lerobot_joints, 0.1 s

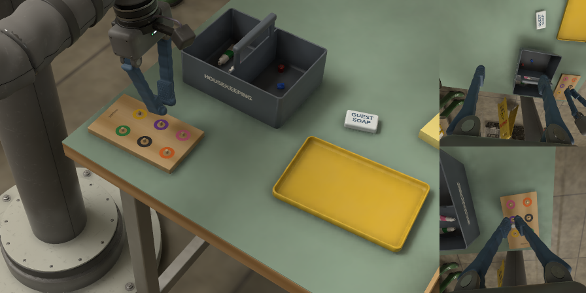R joints 72 34 -88 122 99 -112 127, 433 -88 69, 18 -1 -98, -5 -100 0, 9. L joints 86 36 -77 90 130 -125 89, 576 191 206, 0 0 -100, -12 -99 0, 124. Camera 885 -721 820, -32 59 -74, 88 48 1
{"right_j1.pos": 71.6, "right_j2.pos": 33.5, "right_j3.pos": -87.6, "right_j4.pos": 122.0, "right_j5.pos": 99.0, "right_j6.pos": -111.6, "right_j7.pos": 126.9, "right_grip.pos": 7, "left_j1.pos": 85.7, "left_j2.pos": 36.2, "left_j3.pos": -77.3, "left_j4.pos": 89.7, "left_j5.pos": 130.0, "left_j6.pos": -124.6, "left_j7.pos": 89.4, "left_grip.pos": 100}

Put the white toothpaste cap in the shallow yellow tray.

{"right_j1.pos": 71.7, "right_j2.pos": 33.2, "right_j3.pos": -86.9, "right_j4.pos": 119.7, "right_j5.pos": 99.1, "right_j6.pos": -111.1, "right_j7.pos": 124.6, "right_grip.pos": 0, "left_j1.pos": 85.6, "left_j2.pos": 36.2, "left_j3.pos": -77.3, "left_j4.pos": 89.7, "left_j5.pos": 130.0, "left_j6.pos": -124.6, "left_j7.pos": 89.4, "left_grip.pos": 100}
